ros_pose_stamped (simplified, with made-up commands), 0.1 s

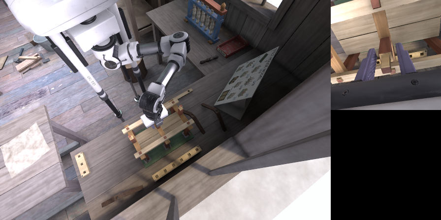R 645 -44 258, 0 0 -100, 17 99 0, 36. Base. Camera 895 -154 956, -36 25 -90, 66 75 -6
pose: {position: {x: 0.6453, y: -0.0442, z: 0.2579}, orientation: {x: 0.086, y: 0.996, z: 0.002, w: 0.002}}
gripper: {position: 0.0358}
base: {forward: 0.0000, left: 0.0000, turn_left: 0.000}

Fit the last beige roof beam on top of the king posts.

pose: {position: {x: 0.6453, y: -0.0442, z: 0.2709}, orientation: {x: 0.086, y: 0.996, z: 0.002, w: 0.002}}
base: {forward: 0.0003, left: 0.0002, turn_left: 0.000}
